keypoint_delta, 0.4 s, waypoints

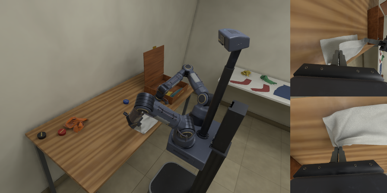R 165 931 1246, -27 95 12, -56 -6 -83, 3. L 45 936 1041, 22 70 68, 59 -65 48, 2. Base. Camera 1006, 6 55 83, 99 -11 0

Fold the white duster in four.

R489503500513502502518504510 L496503506499506493505500496 B500500500
